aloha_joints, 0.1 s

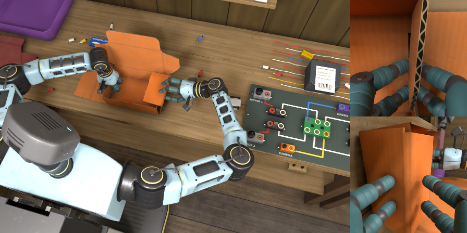R joints 61 58 -75 86 -36 62 90, 493 -144 86, -2 91 -41, -1 41 91, 32, tips 19 -24 131, 19 24 131, -19 24 131, -19 -25 131. L joints 75 31 -86 93 -105 86 152, 488 97 17, 3 0 -100, 0 100 0, 0, tips 18 8 130, 19 -5 129, -19 -1 128, -19 13 130. Torso joints 615. Base. Camera -65 -378 1181, 38 14 -91, 26 -96 -4
[1.306, 0.539, -1.496, 1.618, -1.826, 1.502, 2.650, 0.00, 0.018, 0.008, 0.130, 0.019, -0.005, 0.129, -0.019, -0.001, 0.128, -0.019, 0.013, 0.130, 1.058, 1.012, -1.314, 1.495, -0.635, 1.082, 1.565, 0.29, 0.019, -0.024, 0.131, 0.019, 0.024, 0.131, -0.019, 0.024, 0.131, -0.019, -0.025, 0.131, 0.615, 0.000, 0.000, 0.000]

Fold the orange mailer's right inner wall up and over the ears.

[1.296, 0.540, -1.505, 1.618, -1.839, 1.488, 2.650, 0.00, 0.019, -0.001, 0.127, 0.019, 0.007, 0.124, -0.019, 0.006, 0.125, -0.019, 0.003, 0.125, 1.074, 1.011, -1.320, 1.514, -0.654, 1.068, 1.595, 0.28, 0.019, -0.024, 0.131, 0.019, 0.024, 0.131, -0.019, 0.024, 0.131, -0.019, -0.024, 0.131, 0.614, 0.000, 0.000, 0.000]
